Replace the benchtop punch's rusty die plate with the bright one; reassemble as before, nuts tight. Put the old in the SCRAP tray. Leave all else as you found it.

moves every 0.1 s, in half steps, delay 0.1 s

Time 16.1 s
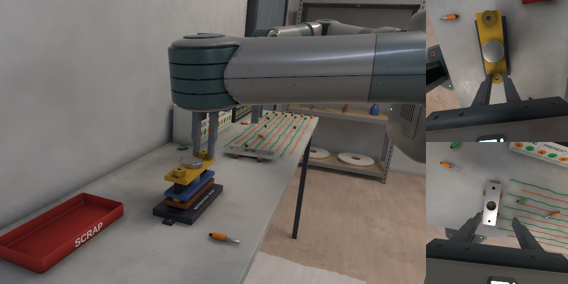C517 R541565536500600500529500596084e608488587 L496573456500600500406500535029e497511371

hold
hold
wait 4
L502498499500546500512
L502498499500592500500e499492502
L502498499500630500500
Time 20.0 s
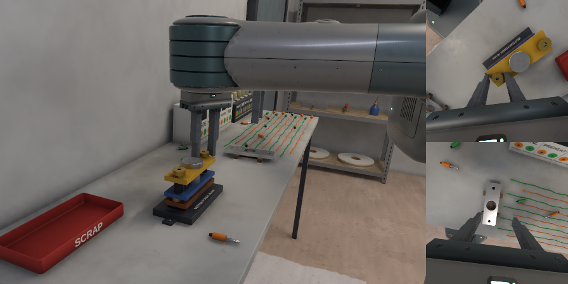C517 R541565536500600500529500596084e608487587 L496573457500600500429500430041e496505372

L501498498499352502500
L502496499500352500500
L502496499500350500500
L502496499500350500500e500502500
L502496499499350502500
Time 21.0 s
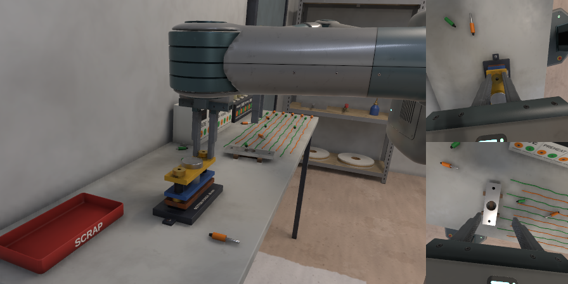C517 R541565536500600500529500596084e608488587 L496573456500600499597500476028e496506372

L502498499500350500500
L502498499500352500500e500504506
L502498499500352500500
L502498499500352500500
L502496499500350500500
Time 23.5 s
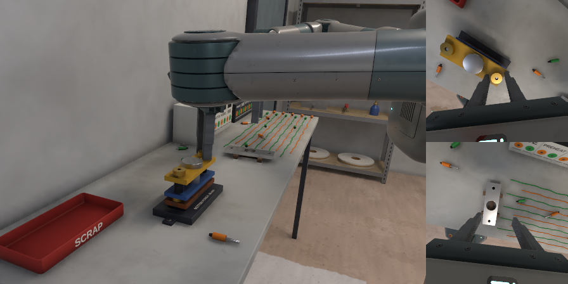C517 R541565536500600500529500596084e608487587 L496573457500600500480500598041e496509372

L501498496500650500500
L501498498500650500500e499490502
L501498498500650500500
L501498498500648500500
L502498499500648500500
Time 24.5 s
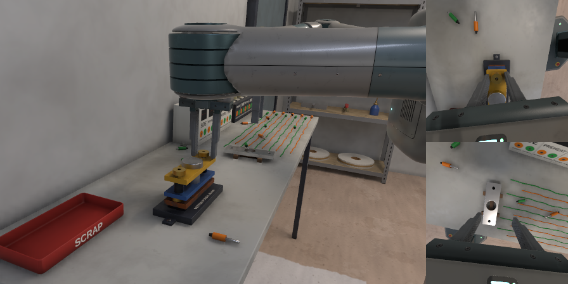C517 R541565536500600500529500596084e608488587 L496573456500600500594500465041e496506371

L502498499500648500500
L503498497500648500500
L503498497500648500500e500494500
L501498498500650500500
L501498498502650501500
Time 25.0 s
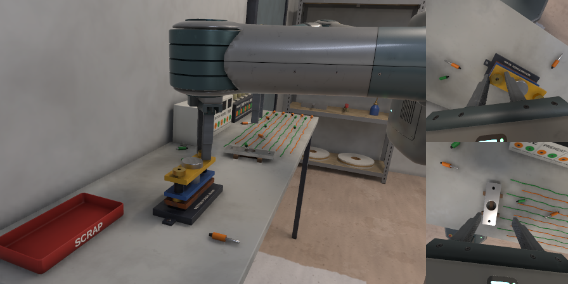C517 R541565536500600500529500596084e608488587 L496573456500600499514499401041e496505372

L502498499502650501500
L502498499500648500500
L501498498500646500500e500494500
L501498498500636500500
L501498498500562500500
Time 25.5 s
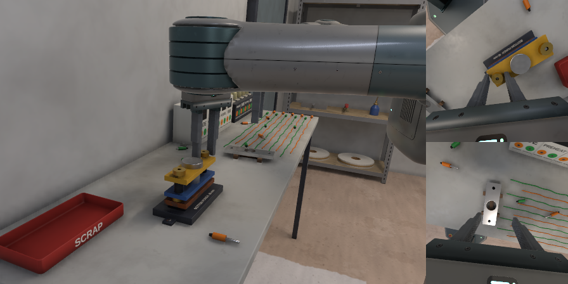C517 R541565536500600500529500596084e608488587 L496573457500600500420500440041e496505372

L503498497500472500460
L503498497500398500500
L502498499502364501500e500502500
L502498499502354501500
L502498499502352501500
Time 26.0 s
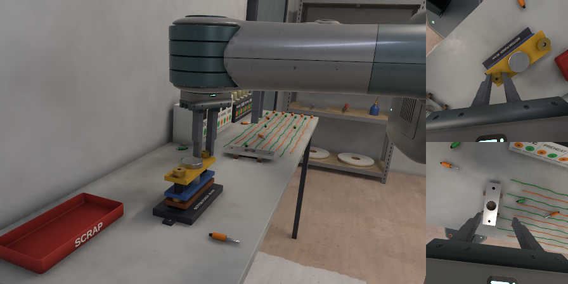C517 R541565536500600500529500596084e608488587 L496573456500600500429500430029e496505372

L502498499500352500500
L502498499500352500500
L502498499500350500500e501504504
L502498499500350500500
L502498499500350500500
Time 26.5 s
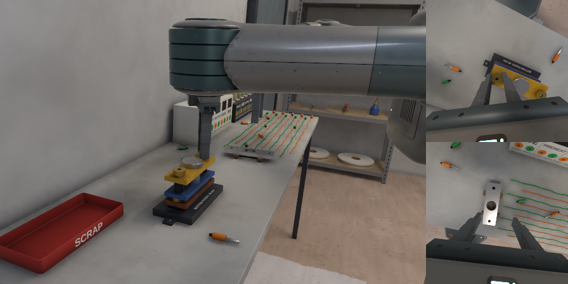C517 R541565536500600500529500596084e608488587 L496573456500600500526500404029e496505372

L502498499500352500500e500504500
L502498499500352500500
L502498499500352500500
L502498499499350502500
L502498499499350502500
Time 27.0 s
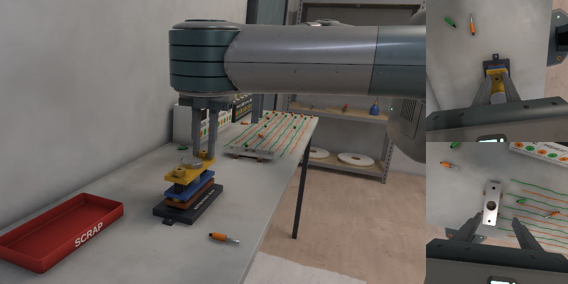C517 R541565536500600500529500596084e608488587 L496572456501600500597499476029e496506371

L502498499499350502500e501506504
L502498499499352502500
L502498499501352502500e500502500
L502498499501352502500
L502498499500350500500
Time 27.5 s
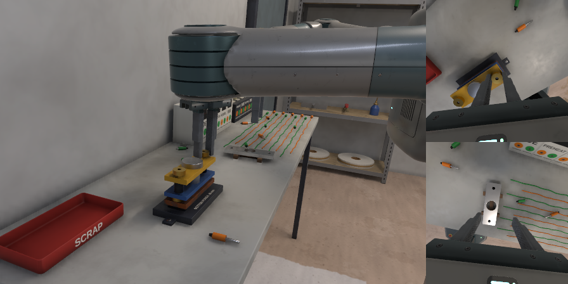C517 R541565536500600500529500596084e608487587 L496572456501600500567500574029e496507371

L502498499500350500500e500504506
L502498499500350500500
L502498499500352500500
L502498499500352500500
L502498499500352500500
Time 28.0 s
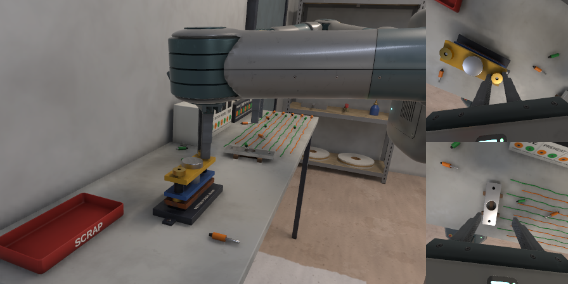C517 R541565536500600500529500596084e608487587 L496572456500600500468500595029e496508371

L502498499500356500500e500504506
L502498499500392500500
L502498499500438500500
hold
hold
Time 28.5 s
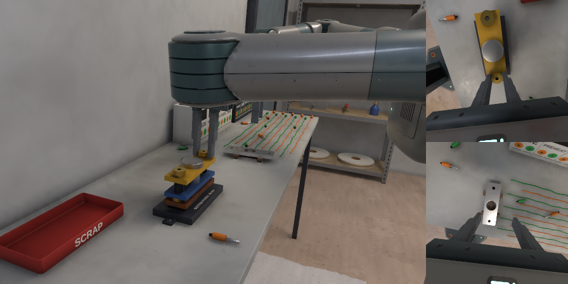C517 R541565536500600500529500596084e608488587 L496572457500600500407500536029e496509371

L502498499500498500500
hold
hold
hold
L502498499500546500512
L502498499500592500500
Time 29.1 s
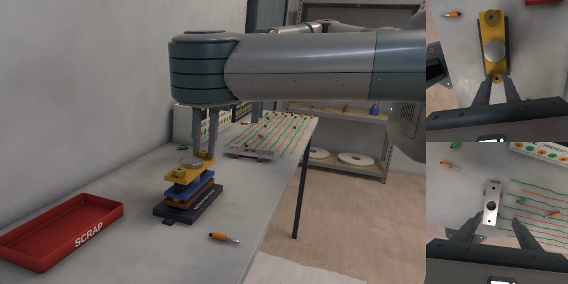C517 R541565536500600500529500596084e608488587 L496572457500600500405500532029e496509371

L502498499500632500500
L501498496500644500500
L501498496500648500500e499492502
L501498496500648500500
L501498496500648500500
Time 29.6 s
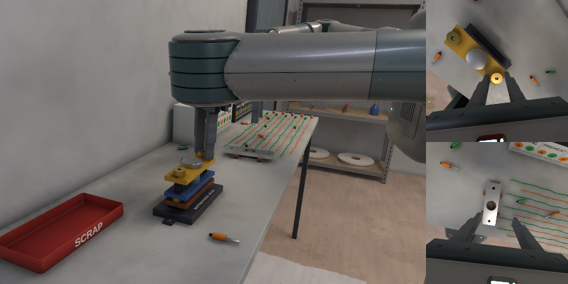C517 R541565536500600500529500596084e608488587 L496572457500600500459500591041e496509371

L501498496498648499500
L501498496500648500500e499492502
L501498498500650500500
L501498498500650500500
L502498499500650500500
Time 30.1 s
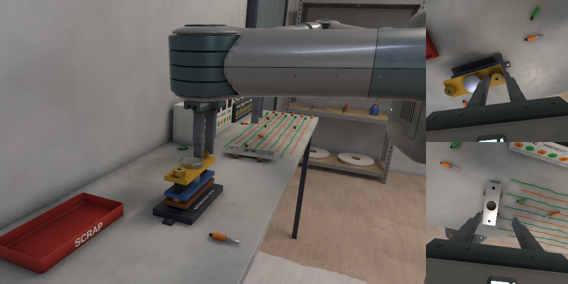C517 R541565536500600500529500596084e608488587 L496572456500600500560500580041e496507371

L502498499500648500500e500496506
L502498499500648500500
L501498498500648500500
L501500498500650500500
L501498498500650500500e500496500
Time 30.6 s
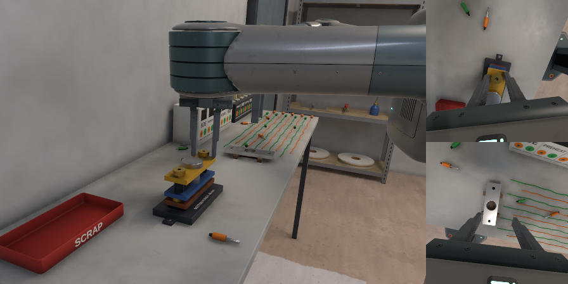C517 R541565536500600500529500596084e608487587 L496572457500600500599500486041e496506372

L502498499500650500500
L503498497502648501500
L503498497500648500500
L501498496500648500500e499492502
L501498498500650500500
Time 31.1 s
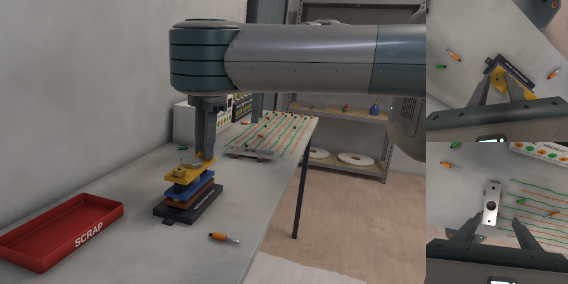C517 R541565536500600500529500596084e608487587 L496572457500600500535500406041e496506371

L501498498500650500500
L502498499500650500500
L502498499500648500500
L502498499501646498500e500494500
L501498498501636498500
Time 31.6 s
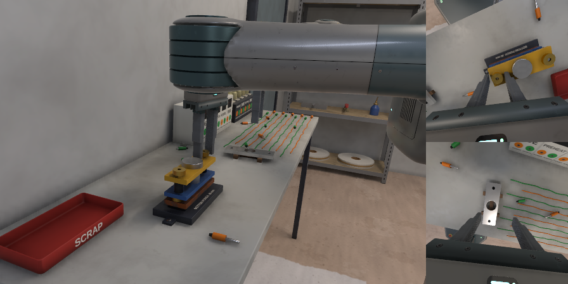C517 R541565536500600500529500596084e608488587 L496572457500600499434499424041e496505372

L501498496500562500500
L501498496502472501460
L503498497502398501500
L502498499502364501500
L502498499500354500500e500504506
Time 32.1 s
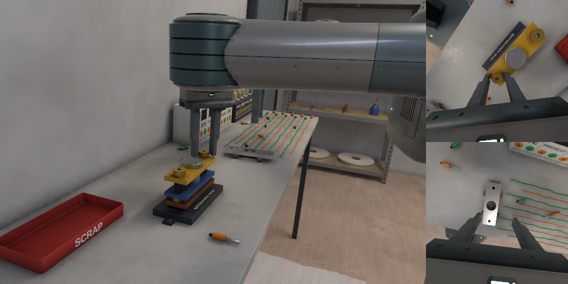C517 R541565536500600500529500596084e608488587 L496572456500600500416500446041e496504371

L501498498500352500500
L501498498500352500500
L501498498500352500500e500504506
L501498498500352500500
L501498498500350500500
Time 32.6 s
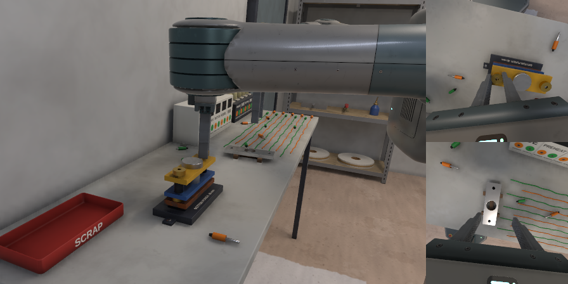C517 R541565536500600500529500596084e608487587 L496572456500600500505500400029e496505371

L501498498500350500500e500500500
L501498498500350500500
L502498499500352500500
L502498499500352500500
L502498499500352500500
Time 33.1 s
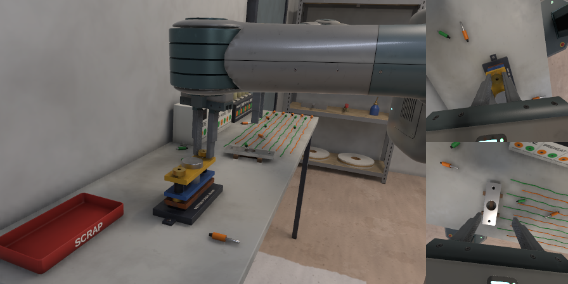C517 R541565536500600500529500596084e608488587 L496572457500600500590500457029e496505371

L502498499500350500500e500504500
L503498497500350500500
L503498497500350500500
L503498497500352500500
L503498497500352500500
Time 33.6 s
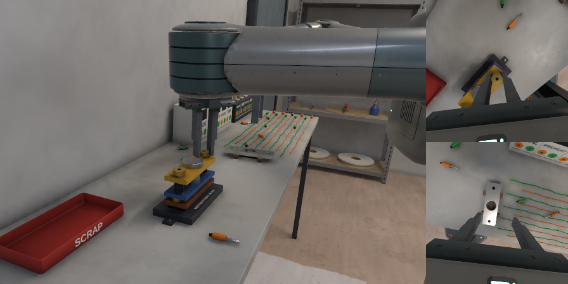C517 R541565536500600500529500596084e608488587 L496572457500600500581500558029e496506371

L502498499500352500500e501506504
L502498499500350500500
L502498499500350500500
L502498499500350500500e500504506
L502498499500352500500
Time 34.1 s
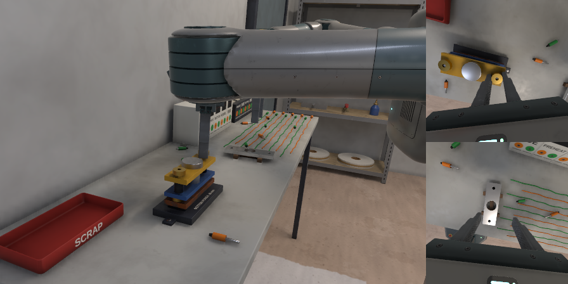C517 R541565536500600500529500596084e608487587 L496572456500600500489500599029e496508371

L502498499500352500500
L502498499500356500500
L502498499500392500500
L502498499500438500500
hold
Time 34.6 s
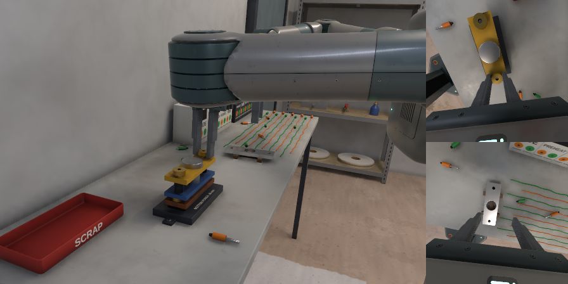C517 R541565536500600500529500596084e608488587 L496572456500600500410500543029e496509371

hold
hold
hold
L502498499500544500512
L502498499500590500500e499490502
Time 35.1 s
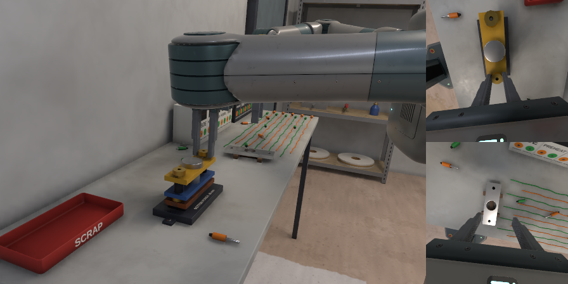C517 R541565536500600500529500596084e608488587 L496572456500600500406500533029e496510371

L502498499500626500500
L501496498500638500500
L501498498500642500500
L501498496500644500500
L503498497500644500500e499492502
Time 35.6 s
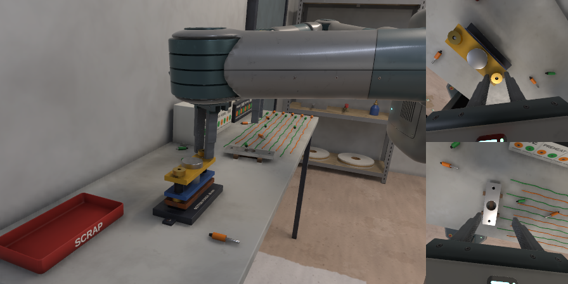C517 R541565536500600500529500596084e608488587 L496572457500600500457500590041e496508372

L503498497500644500500
L501498498500644500500
L501498498500644500500
L501498498500644500500
L502498499500644500500e500496506
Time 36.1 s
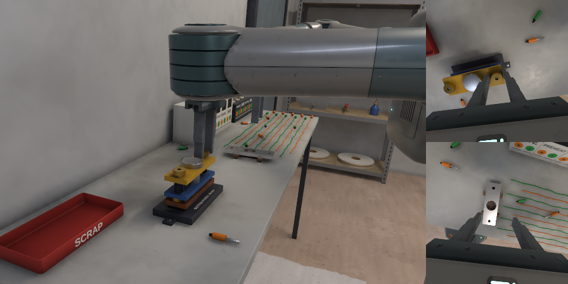C517 R541565536500600500529500596084e608488587 L496572456500600500556500583041e496507371

L502498499500646500500
L502498499500646500500
L501500496500644500500
L501498496500644500500e499490502
L501498496500644500500
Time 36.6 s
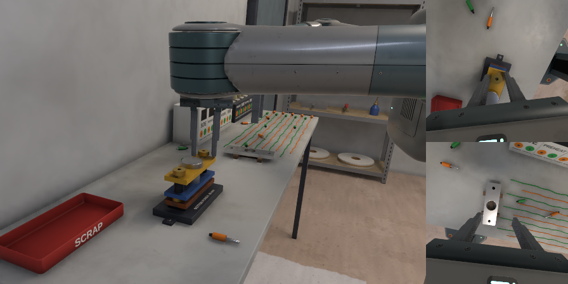C517 R541565536500600500529500596084e608487587 L496572457500600500600500494041e496506371

L501496498500644500500
L502498499500644500500
L502498499500644500500
L502498499502644501500
L501498498502642501500e500496500
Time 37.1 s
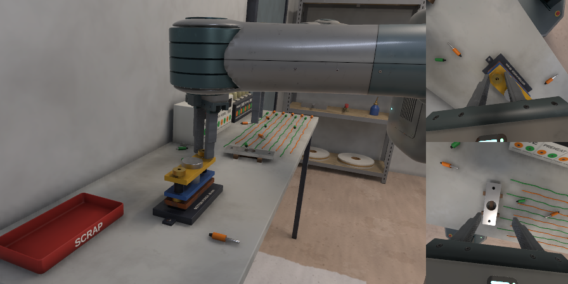C517 R541565536500600500529500596084e608487587 L496572457500600499546499411041e496505372

L501498498502622501500
L501498496500544500500
L503498497500458500460
L502498499500392500500
L502498499500364500500e500502506
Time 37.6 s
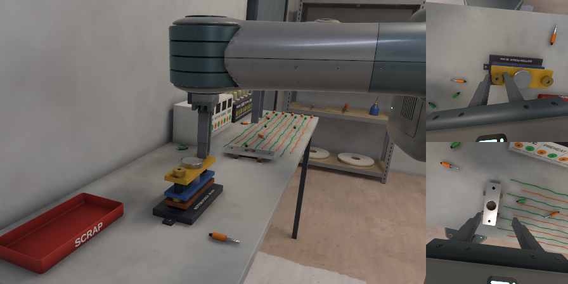C517 R541565536500600500529500596084e608487587 L496572456500600500489500401029e496505371

L502498499500356500500
L502498499500356500500
L502498499499356502500
L502498499500356500500e499500502
L502498499500356500500
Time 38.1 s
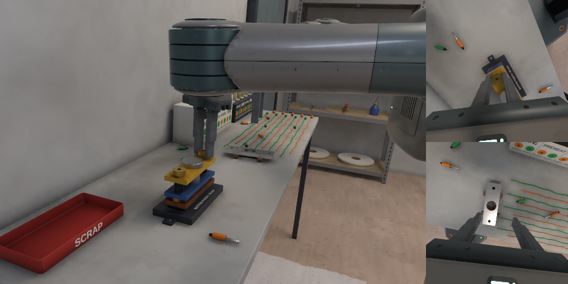C517 R541565536500600500529500596084e608487587 L496572456500600500578500437029e496506371

L502498499500356500500
L502498499500356500500
L502498499500356500500
L502498499500356500500
L502498499500356500500
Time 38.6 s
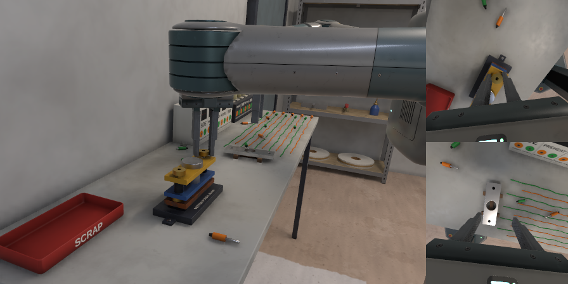C517 R541565536500600500529500596084e608488587 L496572456500600500594500534029e496506371

L502498499500354500500e501504504
L502498499500354500500
L502498499500356500500
L502498499500356500500e500506506
L502496499500356500500
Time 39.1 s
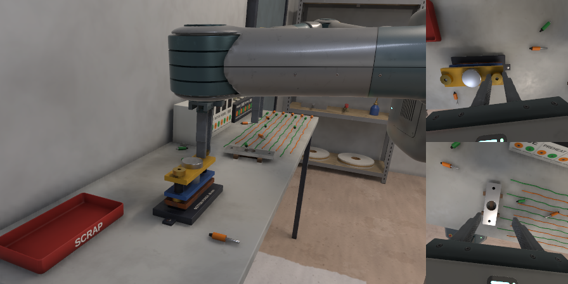C517 R541565536500600500529500596084e608487587 L496572456500600500518500598029e496507371

L502496499500356500500
L502494499500356500500e500504506
L502492499500358500500
L502492499500372500500
L502492499500412500500
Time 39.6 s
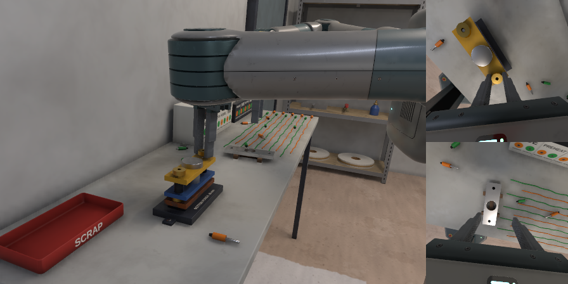C517 R541565536500600500529500596084e608487587 L496572456500600500425500566029e496508371

hold
hold
hold
hold
L502498499
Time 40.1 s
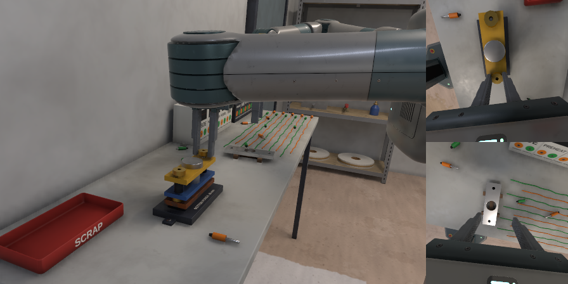C517 R541565536500600500529500596084e608487587 L496572456500600500406500533029e496509371

hold
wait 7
L502496499500544500512
L502492499500588500500
L502492499500626500500
L503496497500640500500
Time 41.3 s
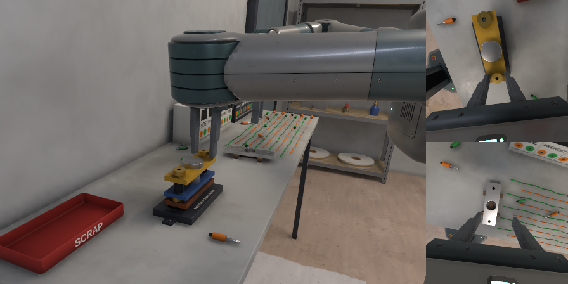C517 R541565536500600500529500596084e608487587 L496571457500600500414500551041e496509371

L501500496500644500500e499492502
L501500496500648500500
L501500498500648500500
L502498499498648499500
L502500499498648499500
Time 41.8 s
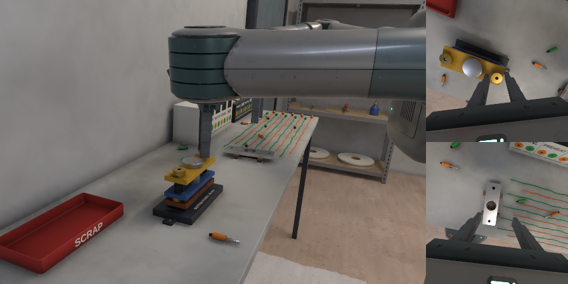C517 R541565536500600500529500596084e608488587 L496571457500600501499499600041e496508371

L503500497500648500500e499490502
L501500496500648500500
L501498496500648500500
L501498498500648500500
L502498499500650500500
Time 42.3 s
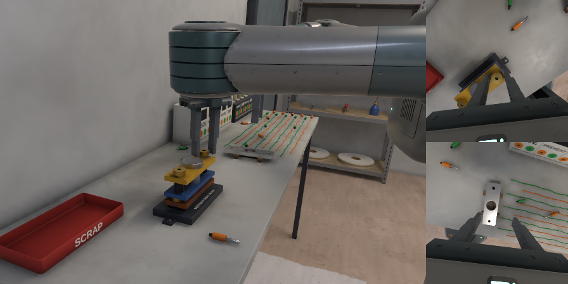C517 R541565536500600500529500596084e608487587 L496571456500600500587500550041e496506371

L502498499500650500500
L502500499500648500500e500496500
L501500498500648500500
L501498498500648500500
L501498498500644500500
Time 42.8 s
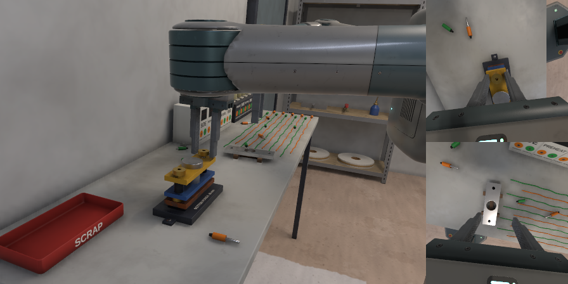C517 R541565536500600500529500596084e608487587 L496572457500600499586500448041e496506372

L501498498502626501500
L501498498502552501500e500500500
L503498497500466500460
L503498497500396500500
L503498497500366500500e500500500
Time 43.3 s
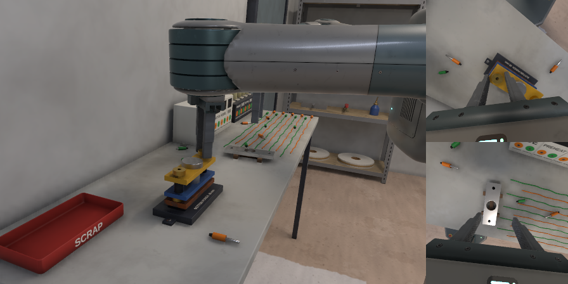C517 R541565536500600500529500596084e608487587 L496572457500600500539500408036e496505371

L502498499500354500500
L501498498500352500500
L501498498500352500500
L501498498500352500500
L502498499500352500500e500502500
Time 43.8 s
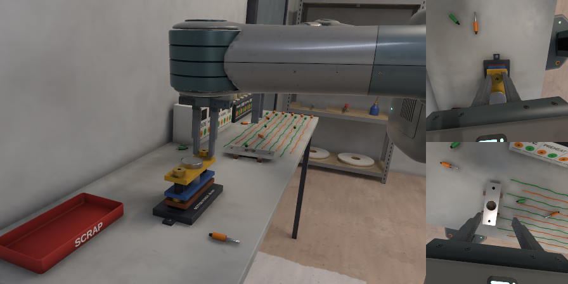C517 R541565536500600500529500596084e608487587 L496572457500600500599500484029e496506372

L502498499500352500500
L503498497500352500500
L502498499500352500500
L502498499500352500500
L502498499500352500500
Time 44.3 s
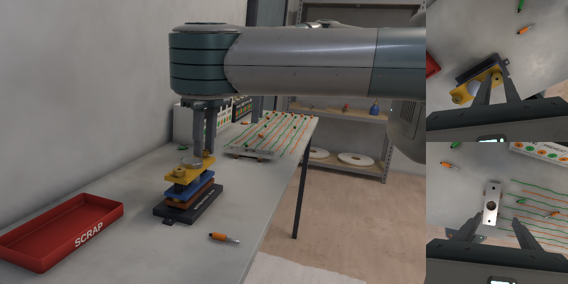C517 R541565536500600500529500596084e608488587 L496572456500600500562500578029e496507372

L502498499500350500500e501506504
L502498499502350501500
L502496499502352501500
L502496499502352501500
L502494499500356500500e500502500
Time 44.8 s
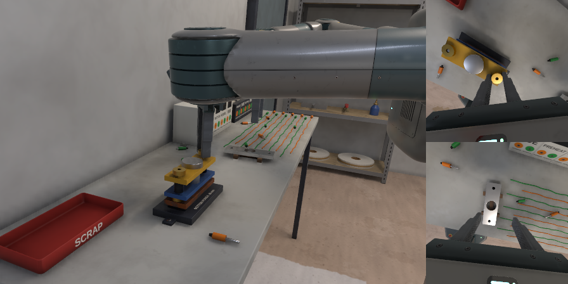C517 R541565536500600500529500596084e608487587 L496572456500600500462500592029e496508371

L502492499500366500500
L502494499500406500500
L502494499500448500500
hold
hold
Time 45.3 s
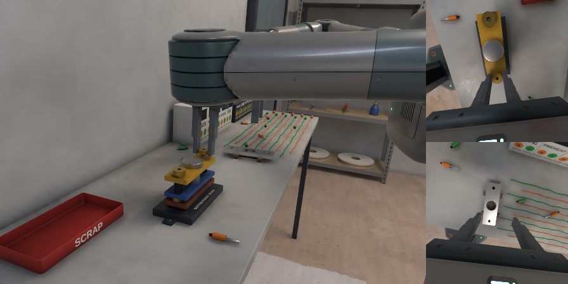C517 R541565536500600500529500596084e608488587 L496571457500600500406500535029e496509372

hold
hold
L502484499
L500468500500504500500
L493456511502526501500
L482454522500554500500
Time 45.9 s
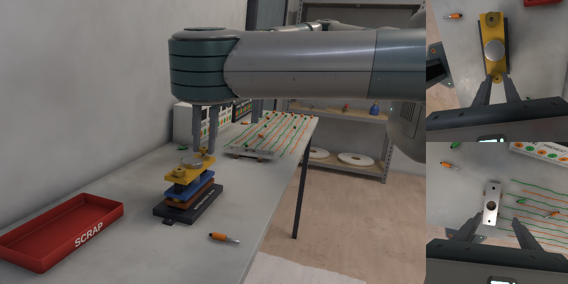C517 R541565536500600500529500596084e608488587 L496569457500600500406500533029e496508372

L472466536500586500500
L463480546500608500500
L459492553500620500500
L458496555502624501500e508490562
L458498555502626501500e510486563
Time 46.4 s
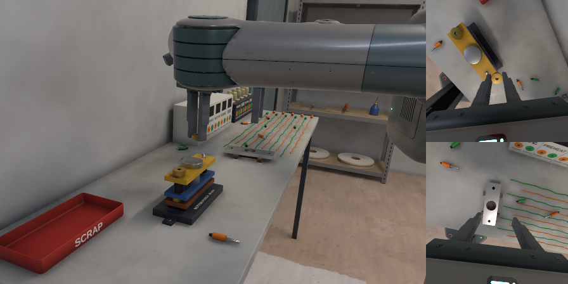C517 R541565536500600500529500596084e608488587 L490563464501600500439501580029e497504380

L456498554501628502500
L457498552501626502500
L459500553501624502500
L462510550502624501500
L465528544502626501500
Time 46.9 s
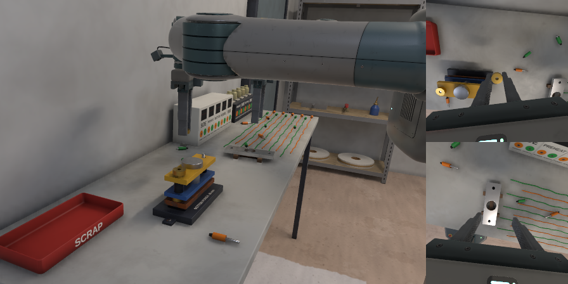C517 R541565536500600500529500596084e608487587 L481563476501600500525500597029e499502393

L475564532501622502500e515530552
L482598520501614502500
L494620509501598502500
L498626501500580500500
L501612498500552500500
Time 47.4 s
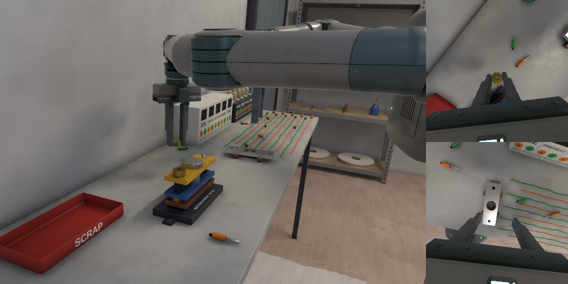C517 R541565536500600500529500596084e608487587 L476577483501600500589500546029e502509402

L502594499499528502500
L502568499501510502500
L502546499
L501526496
hold
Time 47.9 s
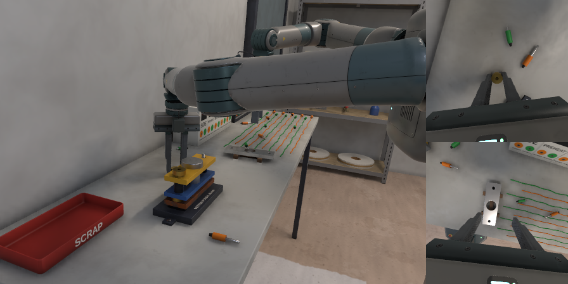C517 R541565536500600500529500596084e608487587 L476596484500600500597500524029e504520404

hold
hold
L501498498
hold
hold
hold
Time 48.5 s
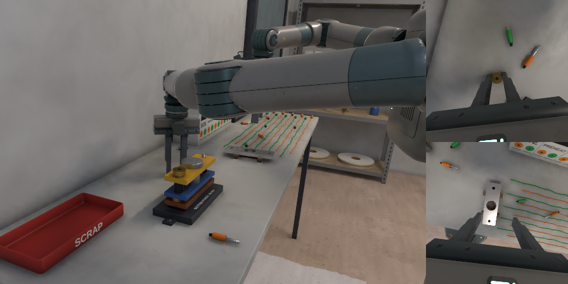C517 R541565536500600500529500596084e608487587 L476598484500600500597500524029e505521404

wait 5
L502498499500500500515
hold
hold
hold
L501486496
